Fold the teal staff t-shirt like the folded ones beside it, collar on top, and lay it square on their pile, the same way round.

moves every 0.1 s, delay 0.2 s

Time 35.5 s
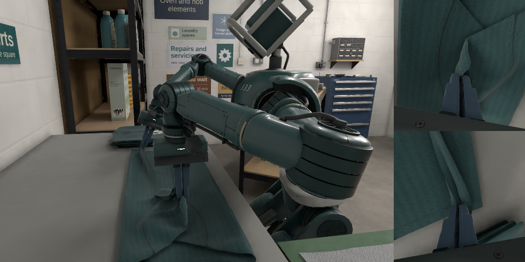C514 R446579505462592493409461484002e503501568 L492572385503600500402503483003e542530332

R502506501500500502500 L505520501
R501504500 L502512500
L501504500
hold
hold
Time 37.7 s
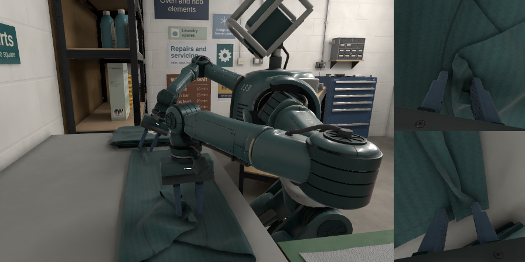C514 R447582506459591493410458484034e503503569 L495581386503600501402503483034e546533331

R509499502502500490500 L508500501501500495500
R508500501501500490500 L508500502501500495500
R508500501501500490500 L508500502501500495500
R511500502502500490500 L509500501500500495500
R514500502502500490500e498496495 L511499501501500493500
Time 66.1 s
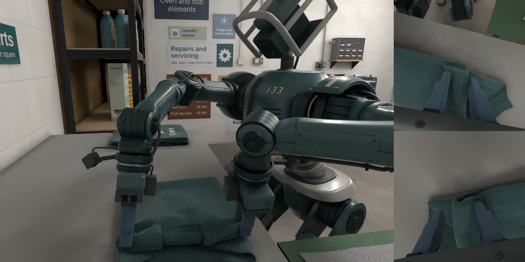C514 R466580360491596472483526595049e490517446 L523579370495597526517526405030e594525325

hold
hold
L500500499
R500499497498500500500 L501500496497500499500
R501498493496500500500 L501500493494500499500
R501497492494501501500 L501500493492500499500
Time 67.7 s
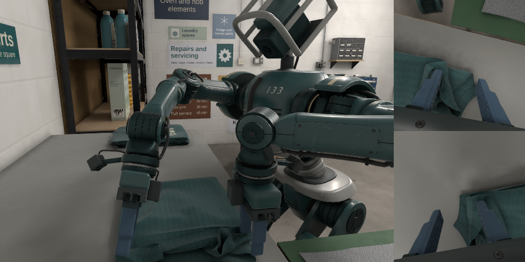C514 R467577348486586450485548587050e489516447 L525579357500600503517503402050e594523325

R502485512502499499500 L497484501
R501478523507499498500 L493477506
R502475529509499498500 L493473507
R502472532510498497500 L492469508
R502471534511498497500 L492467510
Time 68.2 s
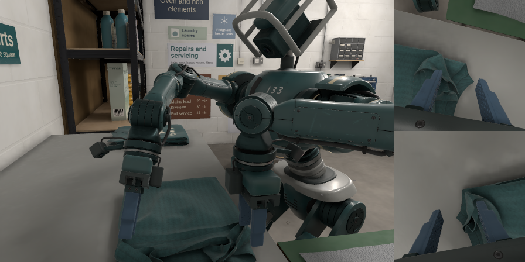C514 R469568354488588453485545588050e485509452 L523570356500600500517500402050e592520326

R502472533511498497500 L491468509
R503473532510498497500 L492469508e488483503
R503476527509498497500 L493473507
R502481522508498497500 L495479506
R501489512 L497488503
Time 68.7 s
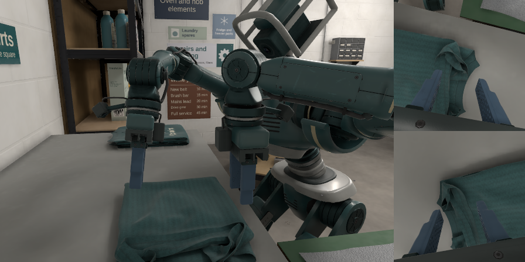C514 R470554369493594468484531594050e483500460 L519555360500600500517500402050e586514326

R500497504
hold
hold
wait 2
R500500500 B499499493
B497498480
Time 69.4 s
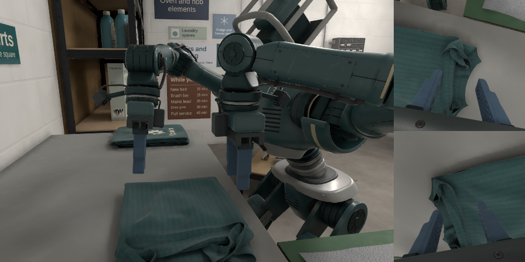C514 R470551374496596473483526595050e483497462 L518550362500600500517500402050e584511327

B495497465
B493497452
B492496442
B490495434
B489494428
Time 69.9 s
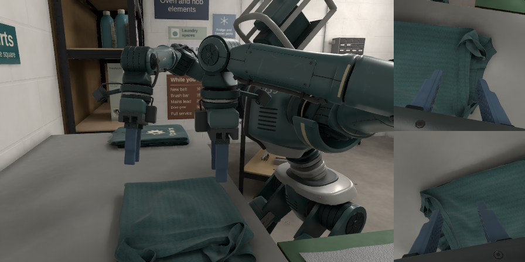C514 R463551388493596474495526596050e485497473 L509551371500600500506500400050e572511328

B489494426
B490495428
B491495435
B492496442
B493496454
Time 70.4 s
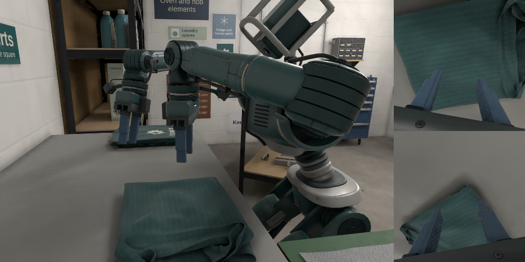C514 R452550424486596476520526594050e495497500 L492551396500600500479500402050e542511338

B495497467
B498498482
hold
hold
hold
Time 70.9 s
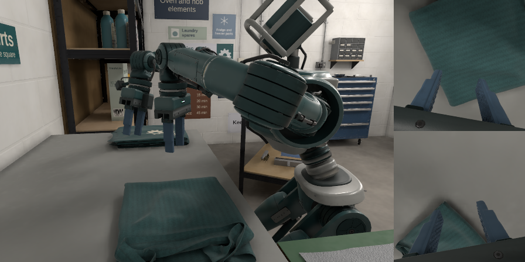C514 R450550443483596478532526591050e504497514 L486550409500600500467500406050e526511347

hold
hold
R505500504501499500497 L500500496500503500497
R510500508502499501500 L499500492500506500500
R512500510501499501500 L499500491500508500500
R512500509501498500500 L499500491500508500500
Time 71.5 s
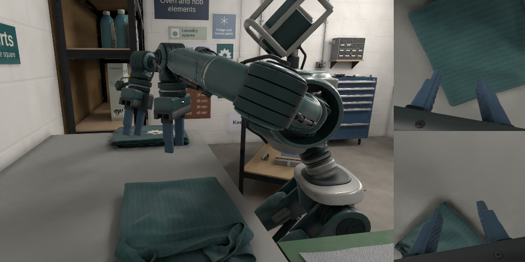C514 R451551443483596479531526591048e504497515 L486551408500600500466500406047e527511347

R512499509501498500500 L498500491500508500500
R512500509501498500500 L498500491500509500500
R512500509500498500500 L498500492500509500500
R513500508500498500500 L498500493500509500500
R514500507501498500500 L497500493500510500500
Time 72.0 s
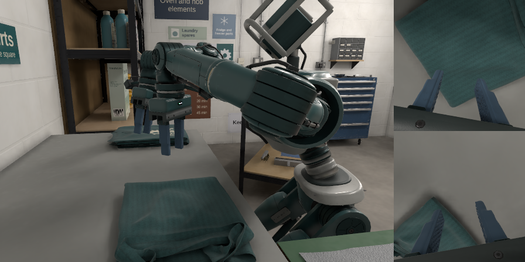C514 R458551448483597480528524593047e506492522 L485551404500600500452500412047e529513345

R513500507501498500500 L497500493500510500500
R513500507501497500500 L497500493500510499500
R513500507 L497500494501510499500
R513501506500498500500 L496500495501511500500
R513501506501497500500 L496500495500511500500
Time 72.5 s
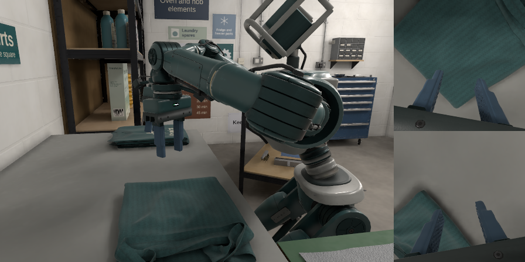C514 R464551452483597480524523594047e507489529 L484550400501600500437501423047e530515344

R514500505501497500500 L496500496500511500500
R513500505501497501500 L496500496500512499500
R513500504 L496500496500512499500
R513501504501498500500 L495500497500512500500
R513500504501497500500 L495500497501513500500
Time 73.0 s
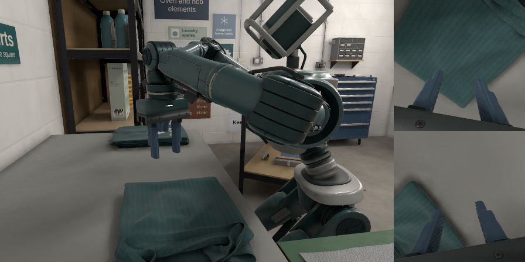C514 R472551456483597481519522596047e510486534 L482550397502600500420502439047e530516344

R513500504500497500500 L495500498501513499500
R513501503500497500500 L495500498500513499500
R512501503501497500500 L495500498500513500500e498497502
R512501502501497500500 L494500498501513500500e499497501
R512501502501497500500 L494500498501513499500
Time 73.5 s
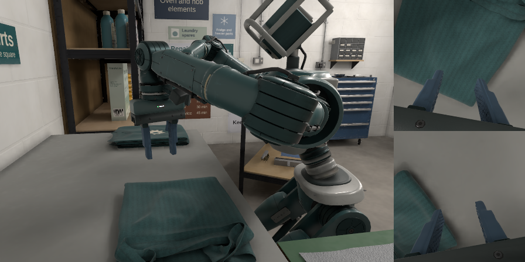C514 R479551457484597481515522596047e511485537 L479550396503600501409503458047e529516344

R511501502501497501500 L494501499501514499500
R511501502501497501500 L494500499501514499500
R511501501 L493500500501514499500
R511501500500497500500 L493500501501514499500
R511501498501497500500 L492501502501515500500
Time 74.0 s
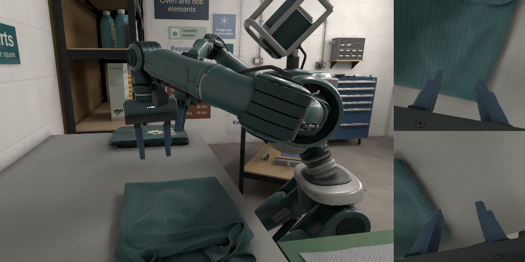C514 R485552459484597482509520598047e513483539 L476550395505600501402505482047e528515345

R512502496501497501500 L491502504500516499500
R512502493501497501500 L490503507500516499500
R513502491501496500500 L488503509501516498500
R513503489501497500500 L488503510501516498500
R513504488501497501500 L488504511500516498500
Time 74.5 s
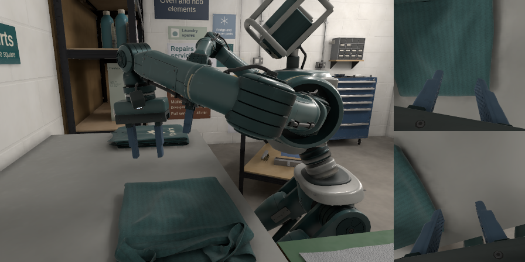C514 R491553457483597482504519598047e514481538 L471551397507600500401507511047e523515348

R513504487501497501500 L488505513500516499500e486496513
R513504486500496500500e502496485 L488505513501517498500
R512504485500497500500e502496484 L488505513501517498500
R511504485501497501500 L488505514501516498500
R510504485501497501500 L489506514501515498500
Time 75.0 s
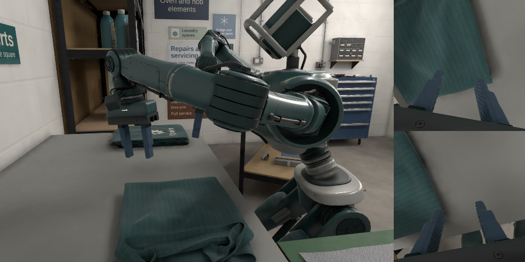C514 R498555450484597483498517598047e514480531 L465553403511599498409511540047e515514355

R509504486500497500500 L490506513501515498500
R507505487500497500500 L491506512501515498500
R507505487501497500500 L493506512501514498500
R506505488501497500500 L494506511501513498500
R505506490500498501500 L495506509501513498500
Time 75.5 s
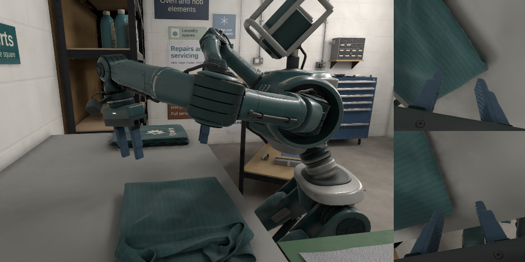C514 R503557443484597483492516598047e514480523 L459556410515599496425514565047e507514363

R503506491500498501500 L497507508501513498500
R502506493500498500500 L498507507501512498500
R501506493500498500500 L499507507501511499500
R500507494500498500500 L499508507501510499500
R501509494501498501500 L499509506501510498500
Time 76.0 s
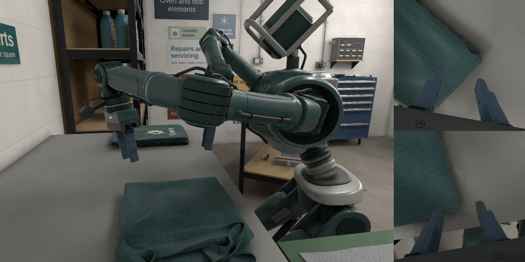C514 R506560437484597483488515598047e514481516 L457560415518598494444515581047e503516368

R501510494500498501500 L499509505501509498500
R501510495500498500500 L500510505501509499500
R501510496500498500500 L500510505500509499500
R501510496 L499511504500508498500
R501510496500499500500 L499510504501508498500
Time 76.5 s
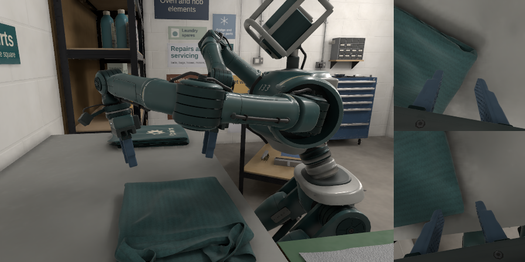C514 R506565434484597483484514598047e513483512 L456565418519598492462515591047e500518371

R501511496500498500500 L499510504501508499500
R501511496 L500511504501507499500
R500511497500499500500 L500511503501507498500
R500510497500499500500 L499509503501506498500
L499506502501504499500
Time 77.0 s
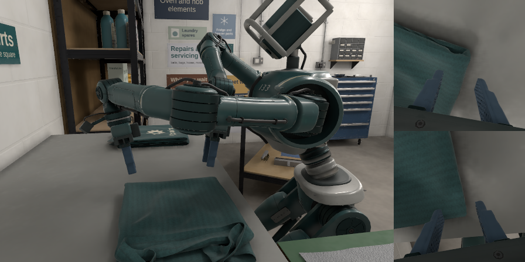C514 R507571432484597483481514597047e512486508 L456571421521597491475515596047e499521373

hold
R500500500
hold
L500500500
R500503500 L500502499
R500506499 L500506499
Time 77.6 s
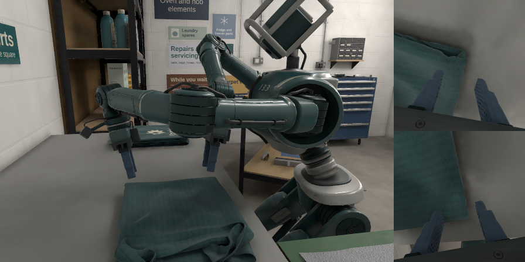C514 R507573431484597483480514597047e512487507 L456573421522597491481514597047e498522374

R501509499 L501509499
R501510499 L501510499
R501511499 L500511498
R500512498 L500512498e501502498
R500513498 L500513498e501502498
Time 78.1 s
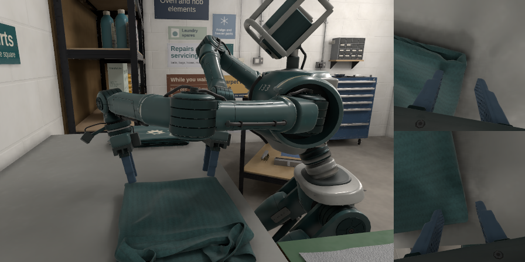C514 R507577431484597483480514597047e511488506 L456577421522597491481514597047e498523373

R500512498 L501512499
R500512499 L500512499
R500510499 L500511499
R500509499e498507499 L500509499
R500507499e496509500 L501507499
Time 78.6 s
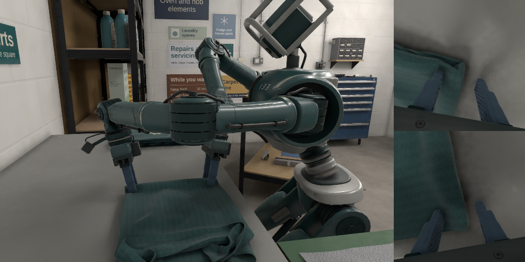C514 R507584430484597483480514597047e510490502 L456583420522597491481514597047e498525373

R500505499
R500503500 L500503499
hold
hold
R500503500501500500460 L500503500500500500460
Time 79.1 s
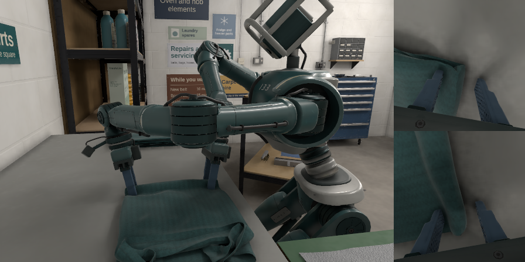C514 R507586430484597482480514597047e509493502 L456585419522597490480514597047e498527372

R500503500501500500460 L500503500500500500460
R500503501501500500460 L500503500500500500460
R500504502501500500466 L500503501501500500466
L500504502
L500505501
hold
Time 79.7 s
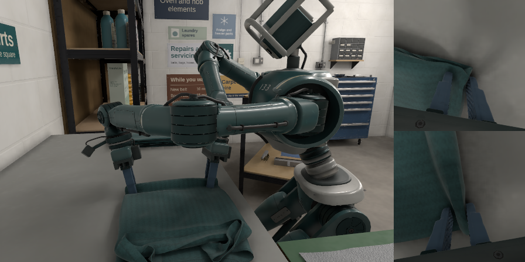C514 R507585429484597482480515597018e509493502 L456585419521597490480515597018e499527372

hold
R500506503
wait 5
R499497504 L500499501
R499489505503500499500 L500491502501500500500
R499485504 L500488504502500500500
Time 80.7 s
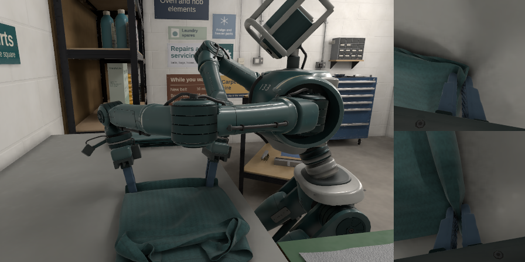C514 R507585429483597481480515597008e509493502 L456585419521597491480514597009e499527372

R499484503502500500500 L500485504
R499483504502500501500 L499483504502500500500
R499482504502500501500 L498481504
R499481505502500500500 L498481504502500500500
R499480505502499500500 L499480505502500501500
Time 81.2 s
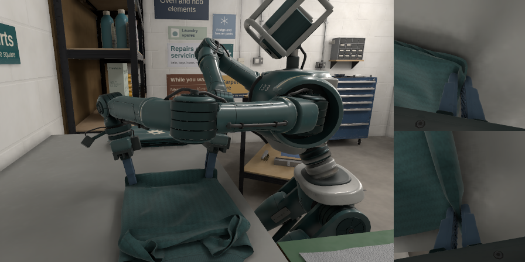C514 R506578431484598485480511597008e510490505 L456578421521598493480511597007e499524372

R498479506503500501500 L498479505503500501500
R498477506503500501500 L498477506503500500500
R498477507504500500500 L498476506503499500500e500489503
R497475508504499500500 L497475507503499501500e501487503
R497474508504499501500 L497474507504499501500
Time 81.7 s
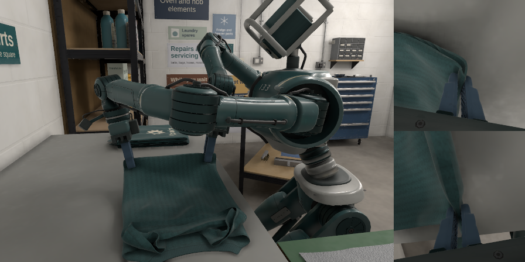C514 R506567434482598490480507598008e512485509 L455567424520598498480506598007e499520373

R497474508504500501500 L497474507504500501500
R496473509504500501500 L497473508504500501500
R496472510505499501500 L496471509505499501500e500484507
R496470511505499501500 L496470510505499501500e502479507
R496470511505500501500 L496469510505499501500e501482508
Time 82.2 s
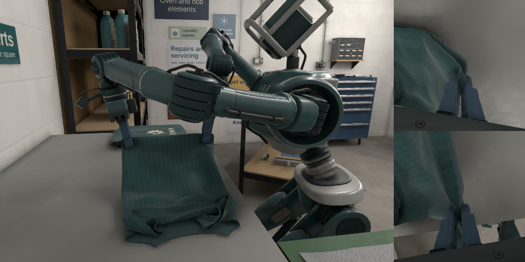C514 R504553439481598496479500598008e515480513 L453553427518598505479499598007e498514375

R495468512506499501500 L495469510505499501500e500485510
R493467514506498501500 L494467511506498501500e499488511
R492465516507498502500 L493465512507498502500e498488513
R492465517507498502500 L493465513507498502500e499487514
R491464517507498502500 L492464513507497502500
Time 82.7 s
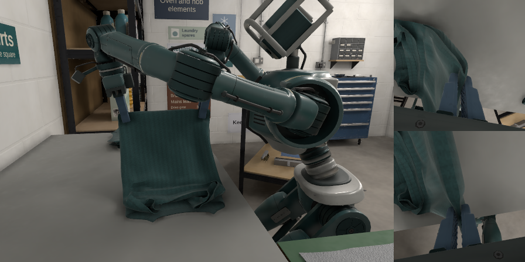C514 R502536445479598505476490597008e519475516 L451535433516598514477490597007e499505381

R490464519508497502500 L491464514507497502500
R489465520508497502500 L490465513508497502500
R489467519508497502500 L491468513508496503500
R489470519508496502500 L491470512508495503500
R489473519509495503500e514490501 L492472511508495503500
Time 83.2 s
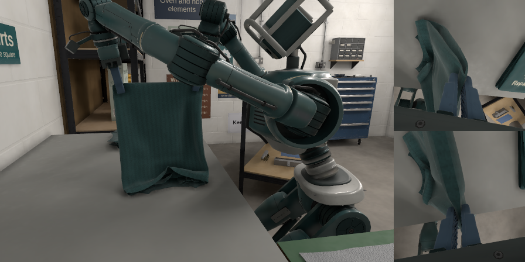C514 R497516455475595517472477593008e524470518 L447516440512595528473476593007e498498390

R489475520509494503500e518487501 L492475510508494503500
R489477520509493503500 L493477508508492503500
R487478521508491504500 L494478506509490504500
R486479523508488504500 L495479504509489504500
R486480524509486504500 L496480502509487504500
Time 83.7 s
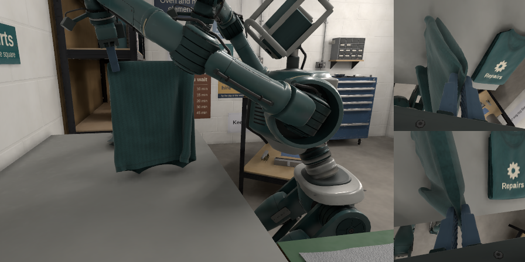C514 R491502465469591528465461585007e531465519 L443502445503591542465462585007e499493396

R485482524509486505500 L497481502509485505500
R483484523508485506500 L498483500508484506500
R483485522507484506500 L500486500508484505500
R483487521507484505500 L501488500507485505500
R483490519506485505500 L501490500506486505500
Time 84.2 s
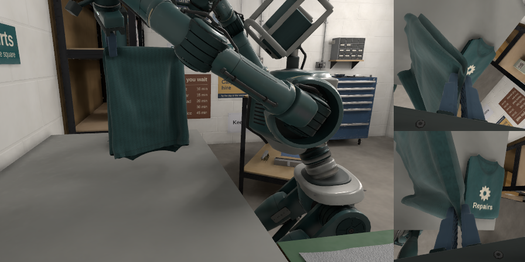C514 R481491479451582531449445565007e533464531 L441491447481582554449444565007e504492384

R484493517505486505500 L502492500505486506500
R485495516505487505500 L502495500505486505500
R485496514504488505500 L503496499505487505500
R485497513504488505500 L502496499504488505500
R486497512503488505500 L503497500503488505500
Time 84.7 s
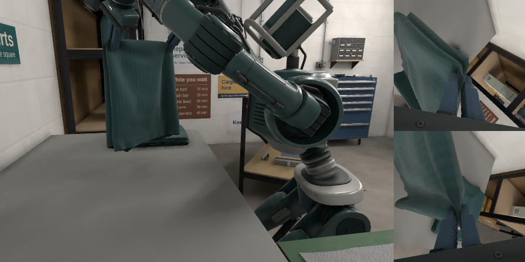C514 R474487488438574525440435546007e533465541 L442487447461574555441434547007e508492376

R486497511503488505500 L504497501503488505500
R486497510503489505500 L504497501503489504500
R486498509502489505500 L504498501502489504500
R488498508502489504500 L504498501502490504500
R488498507502490504500 L504497501502490504500
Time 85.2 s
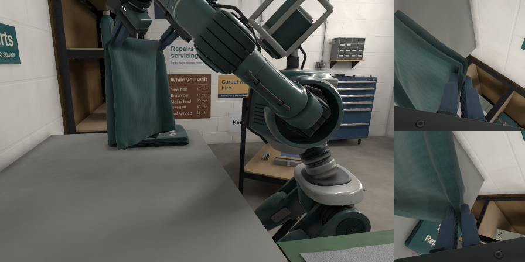C514 R466486494427567515439427529007e533469552 L443485447443566549439426529007e512491370

R488498506501490504500 L504499500501490504500
R489499506501491504500 L504499501501491504500
R490499506501491503500 L505499501501492503500
R490499504501491503500 L505499501501492503500
R491499503501492503500 L504499501501492503500
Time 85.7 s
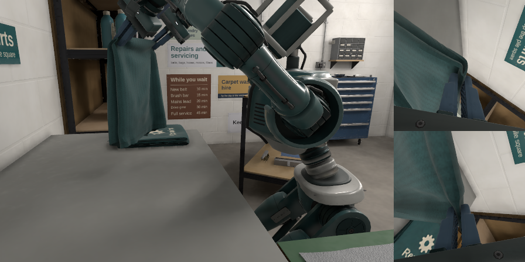C514 R459485498420560501441421515007e532475562 L446485448429560538441421515007e516488368

R492499503500493503500 L504499501501493502500
R492499503500493502500 L504499500500493502500
R492500502500494502500 L504499500500493502500
R493500502501495502500 L503500501500494502500
R495499501501495502500 L503500501501495502500
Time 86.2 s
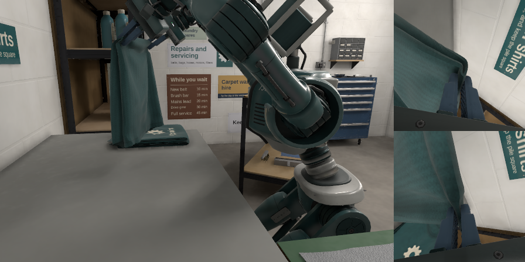C514 R454484500418557491443418507007e531479567 L448484448423557529443418507007e517486369

R497499501
hold
hold
hold
hold
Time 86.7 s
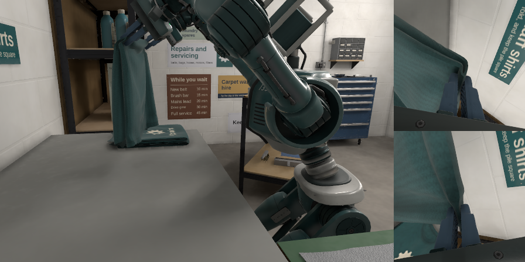C514 R452484500418555486444417503007e531481569 L449484448420555524444417503007e518485370

hold
hold
hold
hold
hold
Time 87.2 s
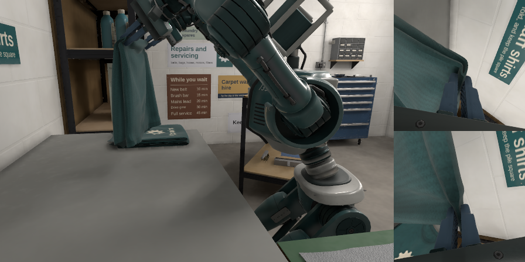C514 R452484500418555486444417503007e531481569 L449484448420555524444417503007e518485370

hold
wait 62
B500499501
B499496501
R500500500 B499493502
B498490503
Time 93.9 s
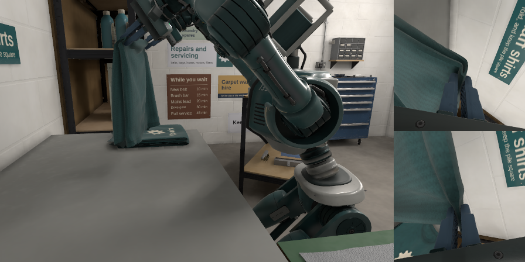C514 R452484500418555486444417503007e531481569 L449484448420555524444417503007e518485371

B498487504
B498484505
B497482505
B496479506
B496477507
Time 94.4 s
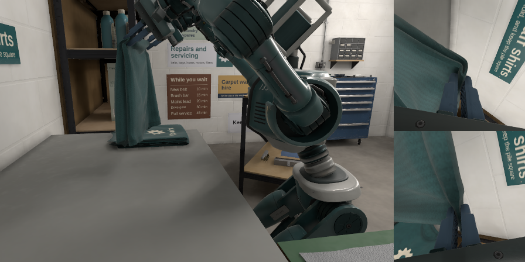C514 R453484504418555485444417502007e531481574 L451484452419555523444417502007e520485375

B496475508
B496472508
B495470508
B495468509
B495467510
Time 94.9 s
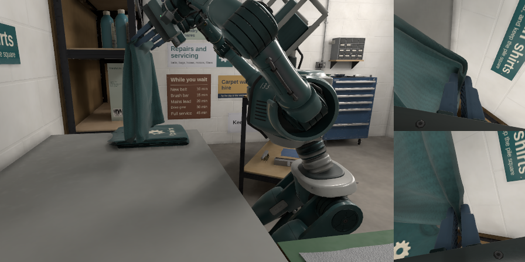C514 R455484513418555483444417501007e531481585 L454484461419555521444417501007e526485386

B495465511
B494464511
B494463511
B494462511
B494461512
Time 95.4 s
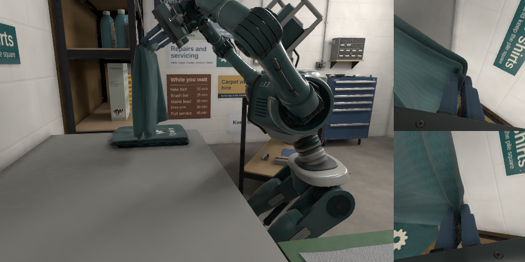C514 R457484527419555480444417499007e530481601 L458484475418555518444417499007e533485402

B493460512
B493460512
B494460512
B494459512
B494459512
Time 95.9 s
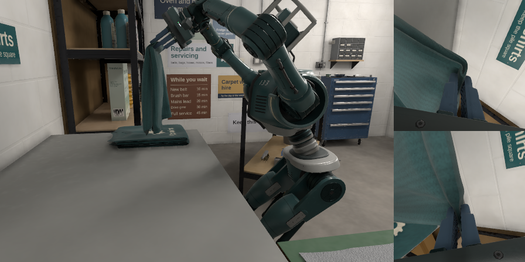C514 R460484544420555476444417496007e529481623 L463484492417555514444417496007e542485425

B493460511
B494462511
B494462511
B494463511
B494465511
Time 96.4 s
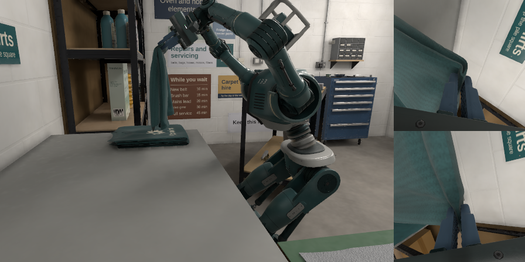C514 R461484558421555473445417494007e528481638 L466484506417555511445417494007e547485440

B495466510
B495468510
B495469509
B495472508
B496474508
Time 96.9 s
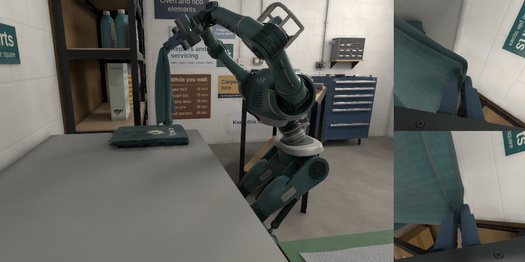C514 R461484572422555470445417492007e525481655 L469484520417555507445417491007e552485458

B496477507
B497479506
B497481505
B497484505
B498486504
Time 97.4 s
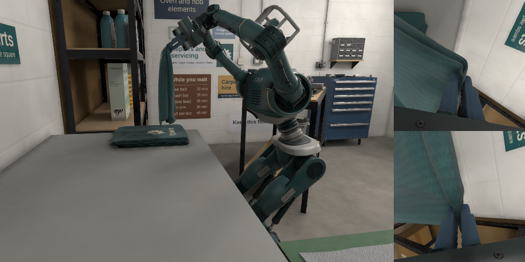C514 R462484582423555467445417490007e523481666 L471484531416555505445417490007e556485470

B498489503
B499492502
B499495502
hold
hold
